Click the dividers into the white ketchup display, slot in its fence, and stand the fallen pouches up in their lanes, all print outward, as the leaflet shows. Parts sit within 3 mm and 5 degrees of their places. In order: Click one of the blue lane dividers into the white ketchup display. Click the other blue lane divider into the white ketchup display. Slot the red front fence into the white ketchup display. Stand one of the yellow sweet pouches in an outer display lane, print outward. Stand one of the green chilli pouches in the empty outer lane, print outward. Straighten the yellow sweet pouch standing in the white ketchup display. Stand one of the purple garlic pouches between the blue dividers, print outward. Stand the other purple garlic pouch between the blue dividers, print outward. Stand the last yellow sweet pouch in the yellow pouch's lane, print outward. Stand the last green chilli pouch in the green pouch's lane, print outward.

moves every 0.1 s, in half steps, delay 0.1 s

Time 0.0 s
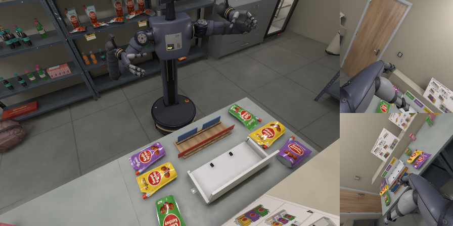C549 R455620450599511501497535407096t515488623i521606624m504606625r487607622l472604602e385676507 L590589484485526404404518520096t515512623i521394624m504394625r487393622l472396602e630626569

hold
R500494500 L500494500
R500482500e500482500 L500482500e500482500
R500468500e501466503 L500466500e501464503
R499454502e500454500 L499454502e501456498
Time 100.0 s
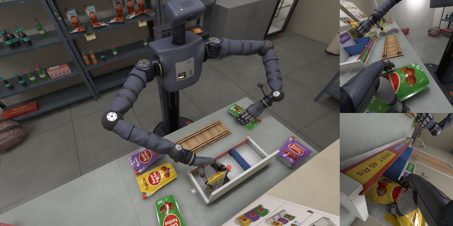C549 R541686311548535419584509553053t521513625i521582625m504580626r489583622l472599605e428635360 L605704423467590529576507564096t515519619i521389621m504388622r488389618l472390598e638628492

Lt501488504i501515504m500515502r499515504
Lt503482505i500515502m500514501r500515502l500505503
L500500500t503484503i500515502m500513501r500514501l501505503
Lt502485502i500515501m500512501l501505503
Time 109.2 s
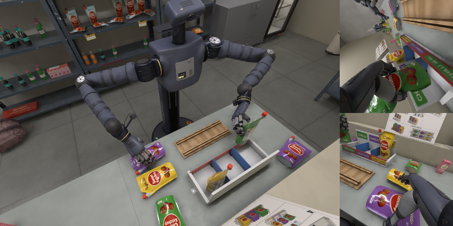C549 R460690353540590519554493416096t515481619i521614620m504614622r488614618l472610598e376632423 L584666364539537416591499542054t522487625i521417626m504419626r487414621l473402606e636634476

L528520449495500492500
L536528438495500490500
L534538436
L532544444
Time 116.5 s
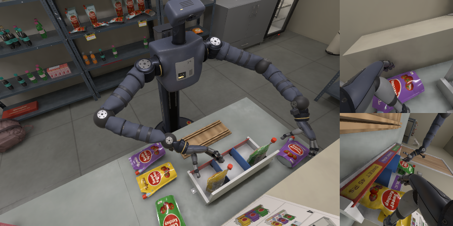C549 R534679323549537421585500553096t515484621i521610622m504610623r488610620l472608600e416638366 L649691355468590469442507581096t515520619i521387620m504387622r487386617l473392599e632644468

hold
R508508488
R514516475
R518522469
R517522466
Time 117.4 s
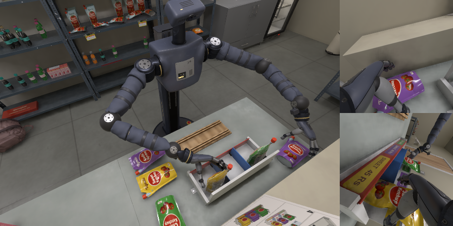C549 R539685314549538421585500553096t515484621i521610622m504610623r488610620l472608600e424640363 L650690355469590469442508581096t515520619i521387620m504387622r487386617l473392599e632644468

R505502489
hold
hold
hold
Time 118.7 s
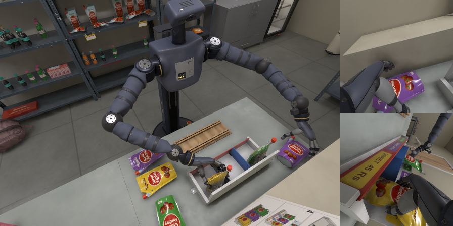C549 R541685312549537421585500553063t519509626i521589627m504586626r488592623l472600605e426640362 L650691355469590469442508581096t515520619i521387620m504387622r487386617l473392599e632644468

Rt501509499i500495500l500499501
Ri500494499
hold
Ri500495499
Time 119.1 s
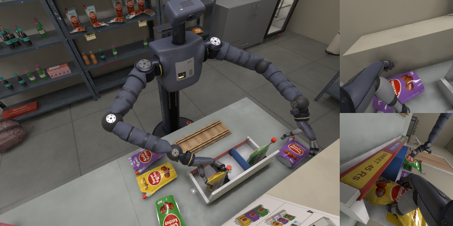C549 R541685312549537421585501553053t520515625i521584627m504580626r488588622l472598606e426640362 L650691355469590469442508581096t515520619i521387620m504387622r487386617l473392599e632644468

Ri499495499
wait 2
Ri500496500
R500498500
R500490500
R500476500
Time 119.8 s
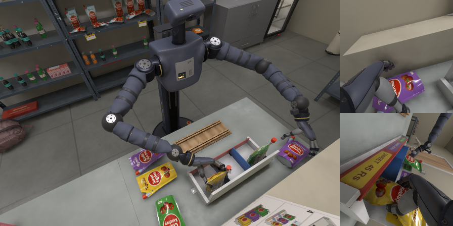C549 R541685312549537421585501553051t520514625i521582626m504580626r488588622l472598606e426640362 L650691355469590469442508581096t515520619i521387620m504387622r487386617l473392599e632644468

R498460499500498500500
R497444498
R495446497500498500500
R497458498500498500500
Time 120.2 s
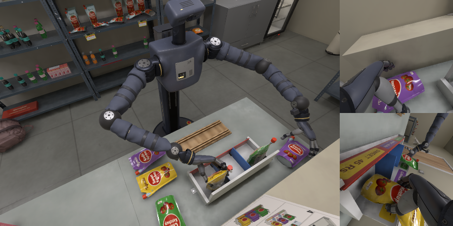C549 R540677311550538422584500554051t522514625i521582626m504580626r488587622l472598606e425630360 L650691355469590469442507581096t515520619i521387620m504387622r487386617l473392599e632644468

R498474499500498500500
hold
hold
R499496502
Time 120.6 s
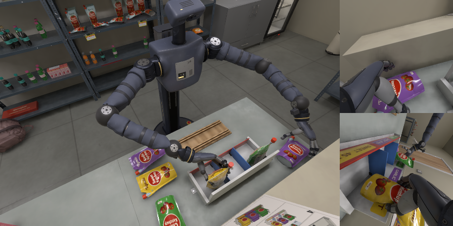C549 R540672311551538423584500555051t522514625i521582626m504580626r488587622l472598606e425627360 L650691355469590469442507581096t515520619i521387620m504387622r487386617l473392599e632644468

hold
hold
hold
hold
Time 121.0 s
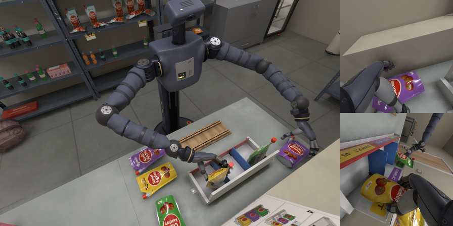C549 R540672311551538422584500555051t522514625i521582626m504580626r488587622l472598606e425626360 L650691355469590469442507581096t515520619i521387620m504387622r487386617l473392599e632644468

hold
R499512502494500501500
R500526500491500503500
R500538500488498504500
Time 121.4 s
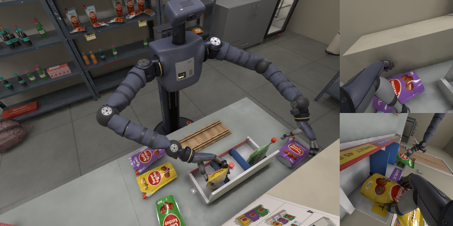C549 R540674311550536422584502555051t522514625i521582626m504580626r488587622l472598606e425628360 L650691355469590469442507581096t515520619i521387620m504387622r487386617l473392599e632644468

R500538500487498506500
R500534500491500503500
R502522501494500501500
R501518503
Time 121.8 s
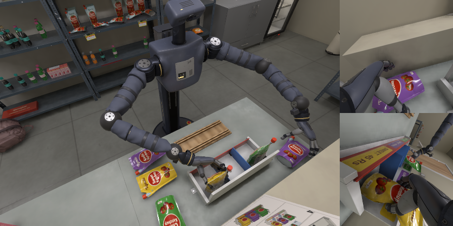C549 R540682310550532419583509555051t522515625i521582626m504580626r488587622l472598606e426636361 L650691355469590469442507581096t515520619i521387620m504387622r487386617l473392599e632644468

R501514503
hold
hold
hold
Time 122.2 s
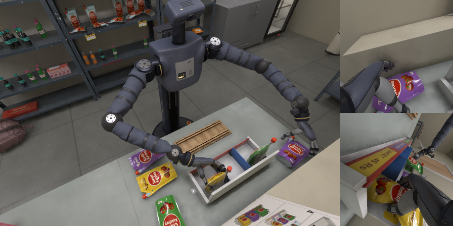C549 R540684311550531419583509555051t522515625i521582626m504580626r488587622l472598606e426640362 L650691355469590469442508581096t515520619i521387620m504387622r487386617l473392599e632644468

Rt497495500i500504500m500504500r500504500l500503498
Rt494482500i500508500m500514500r500511500l499507496
Rt494480499i500505501m500515501r500511500
Rt495482498i500503501m500516500r500509500
Rt497486497i500502501m500516499r500507500l499505497
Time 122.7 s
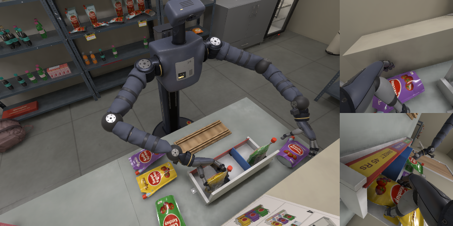C549 R540684311550531419583509555076t518499625i521589626m504592626r488596622l472601604e426639362 L650691355469590469442507581096t515520619i521387620m504387622r487386617l473392599e632644468

Ri500504500r500506500
Ri500505500r500506500
Ri500505500
Ri500504500
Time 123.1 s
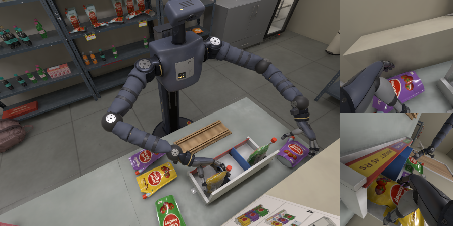C549 R540684311550531419583509555096t515486622i521594627m504607626r488605622l472603603e426639362 L650691355469590469442508581096t515520619i521387620m504387622r487386617l473392599e632644468

Ri500505499
Ri500505499
hold
hold
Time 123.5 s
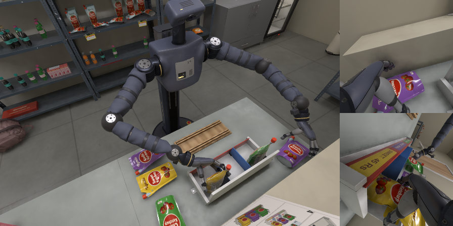C549 R540684311550531419583509555096t515485622i521600626m504608625r488607622l472603603e426639362 L650691355469590469442507581096t515520619i521387620m504387622r487386617l473392599e632644468

hold
R491488513i500506497m500501498r500503498l500503498
R483476530t500495497i500513494m500506496r500508496l500506496
R475466541r500507496
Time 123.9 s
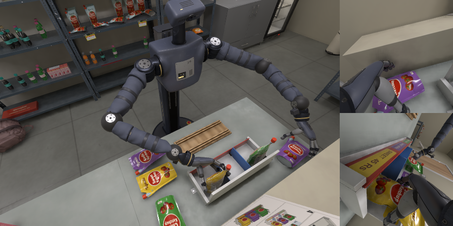C549 R539684311550531419583509555096t515485622i521603625m504608625r488607622l472604603e425639362 L650691355469590469442507581096t515520619i521387620m504387622r487386617l473392599e632644468

R472464544504502501500l500505497
R463472542516508498500l500504497
R456482538526514493500
R451490530532518492500
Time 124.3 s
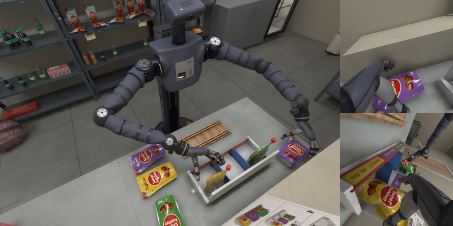C549 R533677321548535420584506553096t515480619i521611622m504613622r487614618l472609599e417633365 L650691355468590469442508581096t515520619i521387620m504387622r487386617l473392599e632644468

R450492525533520493500
R451494523532518495500
R454496523532518495500
R455498518533520493500
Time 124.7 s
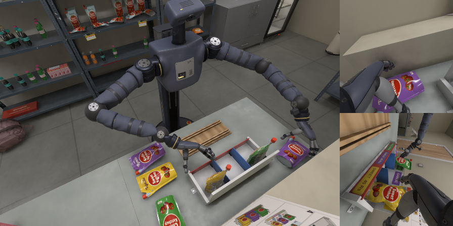C549 R522676327540551424591490541096t515480619i521611622m504613622r487614618l472611598e407630371 L649691355468590469442507581096t515520619i521387620m504387622r487386617l473392599e632644468

R455498518532520492500
R455500518532520492500
R455500518532518492500
R454500515530520494500
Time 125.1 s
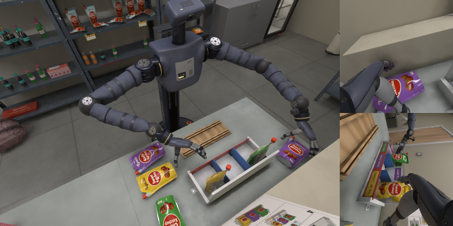C549 R512676331532567433595477523096t515480619i521611622m504613622r487614618l472611598e399628378 L649691355468590469442507581096t515520619i521387620m504387622r487386617l473392599e632644468

R456500516532520495500
R456502516532520492500
R456504516532520492500
R456504516532522492500
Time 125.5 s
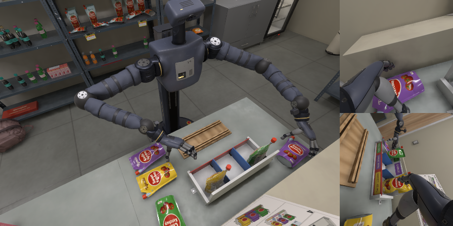C549 R502677335527580446595469502096t515480619i521611622m504613622r487614618l472611598e393626385 L650691355468590469442507581096t515520619i521387620m504387622r487386617l473392599e632644468

R456504516530522494500
R456506516529522493500
R457504518530522491500
R457506518530522491500
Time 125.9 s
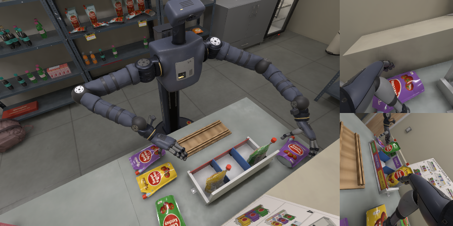C549 R492678339525589462592466479096t515480619i521611622m504613622r487614618l472611598e387625393 L650691355468590469442507581096t515520619i521387620m504387622r487386617l473392599e632644468

R456508516529522493500
R456508516530522494500
R459508516532522492500
R459510516530522491500
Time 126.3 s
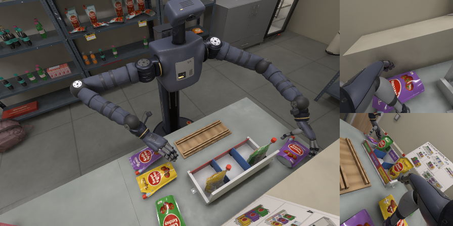C549 R482680344525594478584468456096t515480619i521611622m504613622r487614618l472611598e382623402 L649691355469590469442507581096t515520619i521387620m504387622r487386617l473392599e632644468

R457512515530522491500
R455512514530522491500
R455514514530520491500
R457518515530520491500e490502534
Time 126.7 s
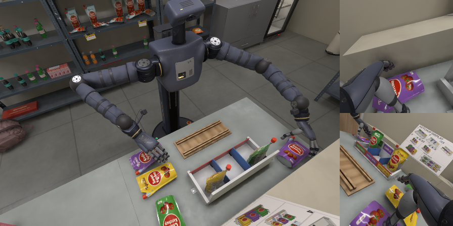C549 R473682347530595495573474436096t515480619i521611622m504613622r487614618l472611598e379622410 L649691355469590469442508581096t515520619i521387620m504387622r487386617l473392599e632644468

R457520515530520491500
R458524513529520493500
R462526511526518493500
R473524509520514494500
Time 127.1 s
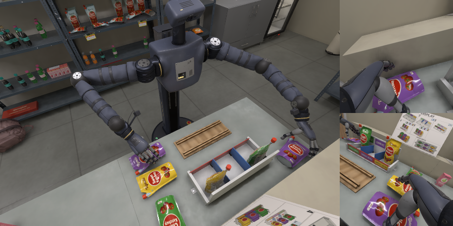C549 R464686351537592511560486422096t515480619i521611622m504613622r487614618l472611598e377622417 L649690355469590469442508581096t515520619i521387620m504387622r487386617l473392599e632644468

R482518505512508496500
R492510505506504499500
R497502501
hold
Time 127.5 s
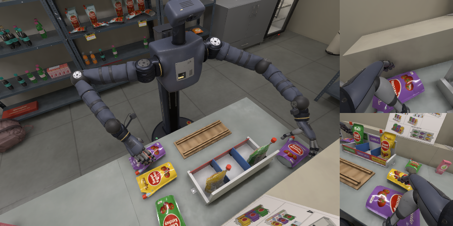C549 R460690353541590518554492416096t515480619i521611622m504613622r487614618l472611598e377622419 L649691355469590469442508581096t515520619i521387620m504387622r487386617l473392599e632644468

hold
R500522500
R502544501500498500500
R502552501
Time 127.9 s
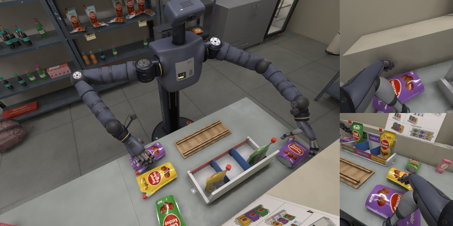C549 R460695353540590518555493417096t515480619i521611622m504613622r487614618l472611598e377622417 L650690355469590469442508581096t515520619i521387620m504387622r487386617l473392599e632644468

R500550500
R500540500
R500528500
R500514500
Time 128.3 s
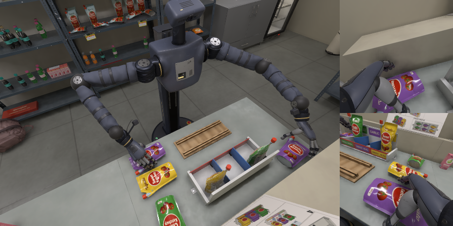C549 R460704353540590519555493417096t515480619i521611622m504613622r487614618l472611598e378624412 L649691355469590469442508581096t515520619i521387620m504387622r487386617l473392599e632644468

hold
hold
Rt499500501i500496502m500490504r500492504l499495504
Rt500509504i501496501m500485502r500485504l498495504
Rt502513504i501488504m500485502r499485504l499494504
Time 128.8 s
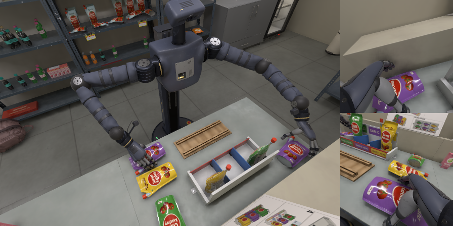C549 R460704353540590519555493417096t515480619i521610622m504612622r488613618l472610598e378624412 L650691355469590469442508581096t515520619i521387620m504387622r487386617l473392599e632644468

Rt503520505m500485501r500485503l501492505
Rt503519504i501496501m500487501r500488501
Rt502516503m500488501r500488501
Rt502515501m500488500r500487500
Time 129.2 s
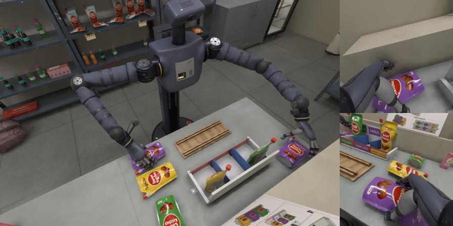C549 R460704353540590518555492417083t517497624i521596627m504593625r487596623l472601604e378624412 L650691355469590469442507581096t515520619i521387620m504387622r487386617l473392599e632644468

Rt501515500m500488500r500486500
Rt501516499m500489500r500486499
Rt501516499r499489499
Rr499493498
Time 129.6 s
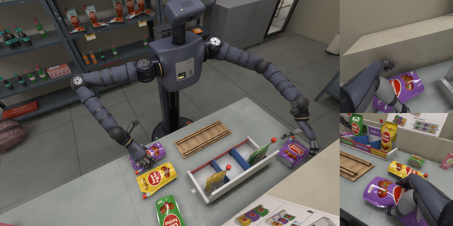C549 R460704353540590518555492417067t519507625i522595627m504584626r488584622l472600605e378624412 L650691355469590469442508581096t515520619i521387620m504387622r487386617l473392599e632644468

Rr499499498
Rt497499500i500501499m501503500r500512500l500494503
Rt494480499i499504497m501520499r501520500l500501500
Rt493469495i499514495m501531497r501533497l500508496
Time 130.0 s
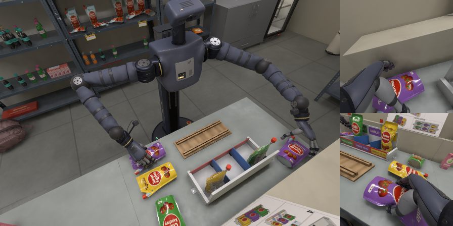C549 R460704353540590518555492417063t520511625i522595627m504583626r487583621l472599605e378624412 L649691355469590469442508581096t515520619i521387620m504387622r487386617l473392599e632644468

Rt495467489i499518491m501535491r501530494l501513492
Rt497474487i500517492m500518494r500516495l500513491
Rt501493496i500507497m500503498r499502498l500508494
Rt503504502i500501500m499494502l499504497
